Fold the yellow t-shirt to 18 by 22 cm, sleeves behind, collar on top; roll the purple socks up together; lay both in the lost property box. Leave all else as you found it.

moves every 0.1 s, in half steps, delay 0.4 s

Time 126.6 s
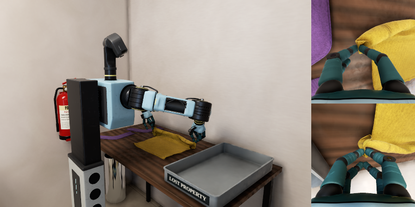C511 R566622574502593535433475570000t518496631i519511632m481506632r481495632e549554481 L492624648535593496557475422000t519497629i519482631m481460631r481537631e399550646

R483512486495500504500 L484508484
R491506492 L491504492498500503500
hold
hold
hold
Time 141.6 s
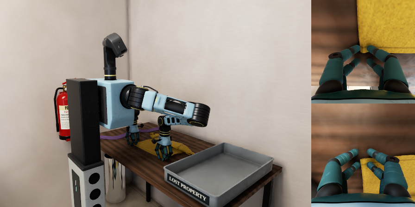C511 R511638543496600496436500577016t518483631i519516631m481516631r481486631e548559481 L460638601496600497564500423013t518515631i519487631m481485631r481515631e404556646

Rt500504500i500495500m500493499r500506499 Lt500494500i500506500m500505500r500495500
Rt500504500i500495500m500493499r500506499 L498504499t500499499i500506499m500505500r500495500
Rt500504500i500495500m500498499 Lt500499499i500504499m500505500r500495500
R499504497t500504500i500495500r500505499 L497504501m500506500r500494500
Rt500505500i500494500r500505499 Lt500498499i500505498m500503499r500497499
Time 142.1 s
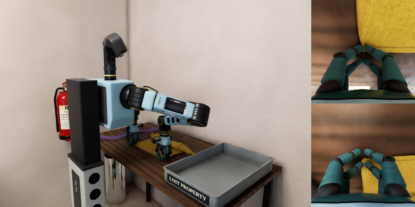C511 R511638543496600497436500577004t518489631i519509631m481512632r481494631e548559481 L460638601496600497564500423001t518510632i519493632m481491631r481508631e404556646

Rt500505500 Lt500493497i500511495m500509495r500491495
R498502499t500506500m500499500 Lt500489495i500517491m500515491r500484491
Rt500503498i500494497m500497499r500504498 Lt500487495i500521489m500518490r500481490
Rt500507496i500488494m500491497r500510495 Lr500482490
Rt500511494i500482491m500485494r500516492
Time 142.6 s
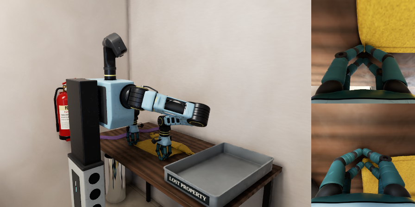C511 R511638543496600497436500577000t518492632i519505632m481512632r481496632e548559481 L460638601496600497564500423000t518511632i519494633m481493633r481506633e404556646

Rt500514493i500479488m500481491r500520489 L498504499
hold
Rm500481492
Ri500479489
hold
L498502499
hold
hold
L498504499
hold
hold
hold
hold
hold
L498502499
hold
hold
L498504499
hold
hold
hold
hold
hold
hold
hold
L498502499
hold
hold
L498504499
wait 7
L498502499
hold
hold
L498504499
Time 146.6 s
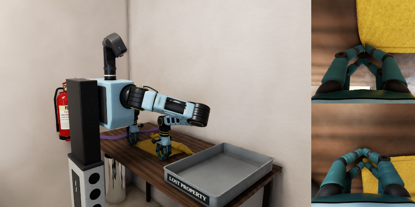C511 R511638543496600497436500577000t518494632i519504633m481511631r481497632e548559481 L460638601496600497564500423000t518511631i519495632m481494631r481505632e404556646

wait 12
R500490500502500501500 L502492501500500500500
R500476500504500500500 L502478504499500497500
R499458502509500500500 L508460507498500492500t500487494
R498444503512498500500 L509444508497500489500
R502436505512498500500 L515436511498500487500
R505434507512500500500 L516436512498500487500
R511436509512500500500 L521438516498500487500
R515438513513500498500 L522438517500502488500
R521442516511500497500 L525440521501500489500
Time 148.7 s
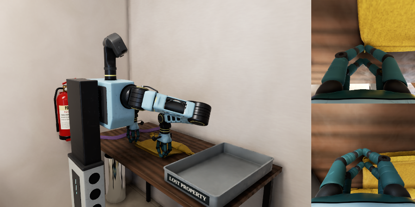C511 R511632544496600501436496577000t518494632i519504633m481511631r481497632e548556478 L461632602500600496564497423000t518511631i519495632m481494631r481505632e401553646

R526442519511500497500 L525442521501500489500
R528444523511500497500 L528444523500500491500
R530446524510500499500 L528446523499502490500
R534446526509500496500 L528446523500500488500
R534446526509498496500 L527446525500500488500
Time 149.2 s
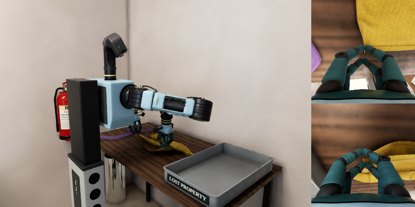C511 R514618547497599510435490576000t518494632i519504633m481511631r481497632e548551473 L466619606509599495563490423000t518511631i519495632m481494631r481505632e396548646

R532446525511498497500 L527446525501500489500
R528446523511500497500 L528444523501500489500
R529444521509500496500e502474501 L529444521503500490500
R529442521508500493500e502480504 L529442521505500491500e508478502
R528440523508500491500e504476509 L527442522507500492500
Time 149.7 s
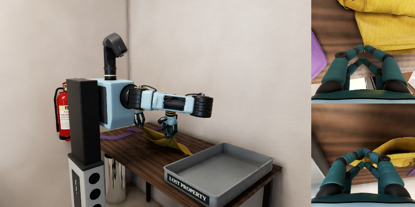C511 R521606553498598517435486575000t518494632i519504633m481511631r481497632e548546471 L472606612517598495562485423000t518511631i519495632m481494631r481505632e394544646

R527442522508500491500e500480512 L527442522508500491500
R527442522508500491500e502478513 L527442522508500491500
R527442522507500492500e502480513 L527442522508500491500
R527442522507500492500 L528442520507500492500
R527442522507500492500 L529442521507500492500
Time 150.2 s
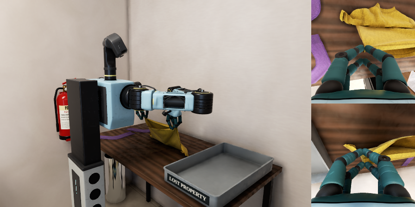C511 R528594558502597524434483573000t518494632i519504633m481511631r481497632e549542471 L479594617524597497561483423000t518511631i519495632m481494631r481505632e394540646

R527442522508500491500 L527442522507500492500
R527442522508500491500 L527442522508500491500
R527442522508500491500 L527442522508500491500
R525442521508500491500 L528440520508500491500
R525440521508500491500 L528440520508500491500
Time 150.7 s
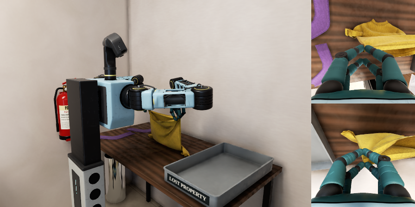C511 R534581564507595529433483572000t518494632i519504633m481511631r481497632e549537474 L485581622529596502560484422000t518511631i519495632m481494631r481505632e397536646

R526440519507502492500 L525442521508500491500
R526440519507500492500 L525442521507500492500
R526440519507500492500 L524440518507500492500
R524438518508500491500e497474517 L522438517507500492500
R520436518507500492500 L521438516505500491500
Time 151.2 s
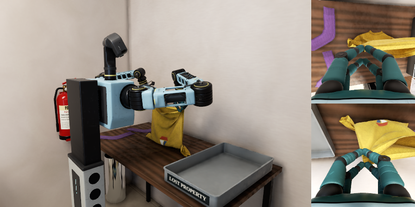C511 R541569569513593534432484571000t518494632i519504633m481510631r481497632e549533477 L492569628535593508559484421000t518511631i519495632m481494631r481505632e401532646

R517436514507500492500 L519436515505500491500e515474494
R515436513507500492500 L517434514507500492500
R517436514507502492500 L518434513507500492500
R517436514507502492500 L518436513507500492500
R519436515506500494500 L520436514507500492500
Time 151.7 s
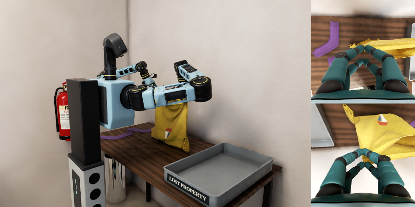C511 R546555574518591538431484571000t518494632i519504633m481510631r481497632e549529481 L497556633541591512558484420000t518511631i519495632m481494631r481505632e405529646

R521436516507500492500 L519436515507500492500
R522438517507500492500 L522438517507500492500
R525442521508500491500 L527442522507500492500
R534454526508500491500 L533454528508500491500
R541466533509500489500e495484525 L541466533509500489500
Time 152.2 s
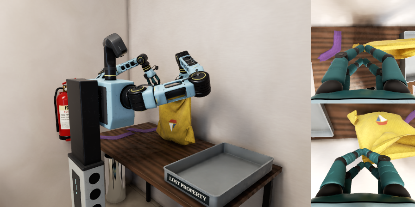C511 R551541578523588542431484570000t518494632i519504633m481510631r481497632e548524485 L502541636545588516557485419000t518511631i519495632m481494631r481505632e409523645

R547480538509500489500 L547480538509500489500
R549486539509500489500 L549488539509500489500
R551492540508500491500 L551492540508500491500
R551494540508502491500 L550494542508500491500
R551496540508502491500 L551496540508500491500
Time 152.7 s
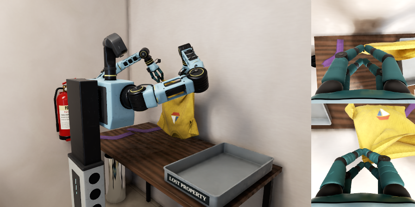C511 R557530583528584546429485569000t518494632i519504633m481510631r481497632e547520490 L509530642550584520556486419000t518511631i519495632m481494631r481505632e414519643

R551496540508500491500 L551498540508500491500
R550498542507500492500 L551498540507498492500
R549498539507500492500 L549498539507498492500
R541498533 L541498533
R528498523504500493500 L528500523504500493500
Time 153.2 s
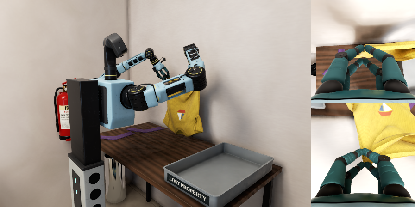C511 R569528593533580550429486569000t518494632i519504633m481510631r481497632e546519497 L520528652555580524555486418000t518511631i519495632m481494631r481505632e421519642

R514498512 L514500512
L502500504502500497500
Rt500507497i500492495m500492497r500505496 L498498499
Rt500503499i500498497m500498499r500500498
Rr500500498
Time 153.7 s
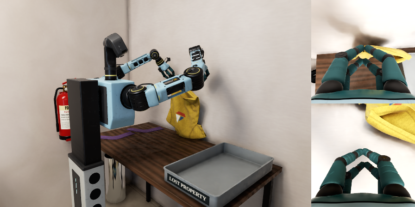C511 R579527602536577553428487568000t518494632i519504633m481509631r481499631e545519505 L531528660558577527555487417000t518511631i519495632m481494631r481505632e429519639

Rt500503498i500495497m500497498r500502498
Ri500494497m500496498r500504498
Rt500503498r500504498
hold
hold
